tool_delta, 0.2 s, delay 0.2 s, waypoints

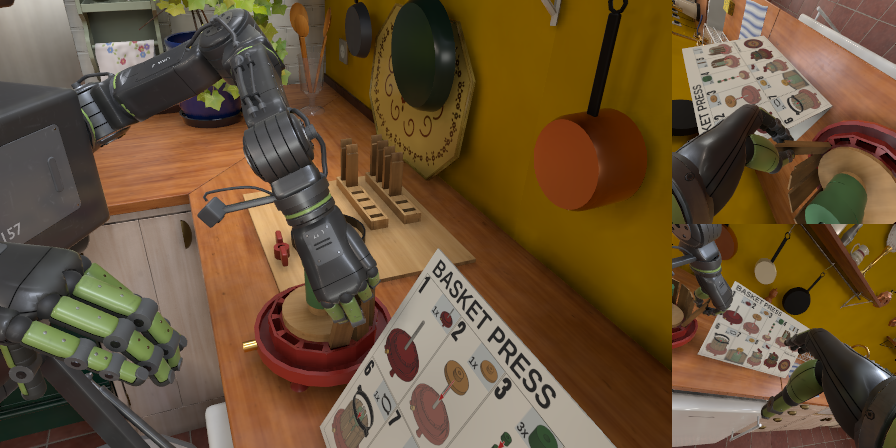R -177 279 268, 33 94 1, 94 -33 2, 96, tips 15 -12 123, 21 106 124, 4 106 125, -13 107 122, -28 104 102. L 12 420 501, 30 88 38, -31 -29 91, 7, tips 15 -34 124, 23 -56 126, 6 -56 125, -10 -43 56, -22 -42 51. Base. Camera 1502, 0 51 86, 100 1 0

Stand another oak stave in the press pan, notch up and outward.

R500500500500500500500 L502505501508499496493t503480493i499511496m500509496r500501500l501500500 B500500499
